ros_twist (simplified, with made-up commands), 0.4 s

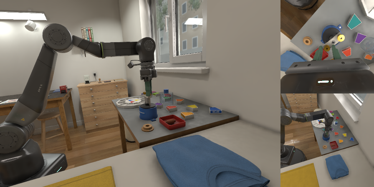R 620 214 138, 0 0 -100, 17 98 0, 31. Camera 652 -452 280, -11 97 -21, 99 10 -8

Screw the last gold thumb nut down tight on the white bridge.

twist: {linear: {x: 0.001, y: -0.001, z: 0.001}, angular: {x: 0.00, y: 0.00, z: 0.01}}
gripper: {position: 0.000}
